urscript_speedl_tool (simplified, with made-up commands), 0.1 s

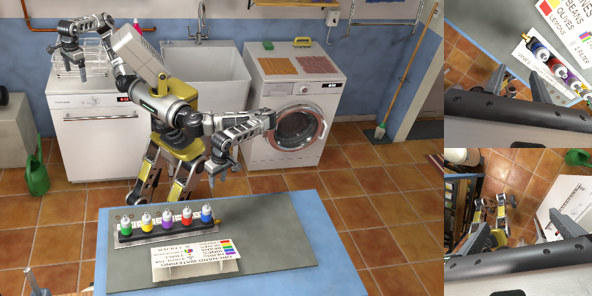R -574 897 1489, 0 100 0, -75 0 66, 110. L 69 1088 1062, 0 100 -1, -75 0 -66, 45. Base. Camera 1316, 5 65 76, 100 -8 0

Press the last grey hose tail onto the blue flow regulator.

right: speedl(in_tool([0.000, 0.000, 0.000, 0.00, 0.00, 0.00]), a=5)
right: rq_move(0)
left: speedl(in_tool([0.000, 0.000, 0.000, 0.00, 0.00, 0.00]), a=5)
left: rq_move(151)
set_base([0.000, 0.000, 0.00])
